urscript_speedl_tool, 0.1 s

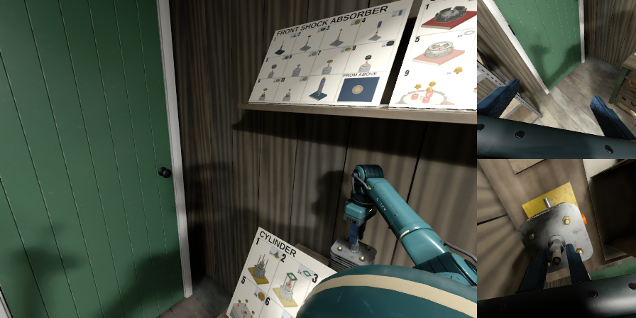R 369 430 568, 0 100 0, -81 0 -59, 29. L -468 194 -46, -20 53 83, 91 41 -5, 110. Base. Head -50 17. Camera 693, 0 29 96, 100 0 0

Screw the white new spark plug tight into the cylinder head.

speedl(in_tool([0.032, 0.001, -0.178, 0.20, 0.03, 0.01]), a=5) # right
rq_move(115) # right
speedl(in_tool([0.000, 0.000, 0.000, 0.00, 0.00, 0.00]), a=5) # left
rq_move(0) # left
set_base([0.000, 0.000, 0.00])
set_head([0.00, 0.00])
